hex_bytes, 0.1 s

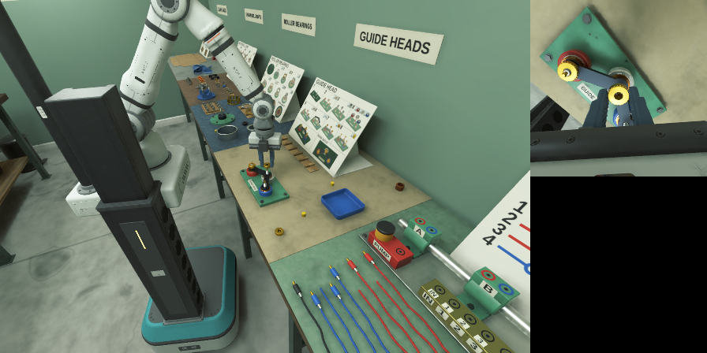R -26 545 820, 0 100 0, 98 0 -19, 27. Base. Camera 637, -4 59 80, 100 6 0

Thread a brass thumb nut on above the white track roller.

7F8801847800800800DA9800800800
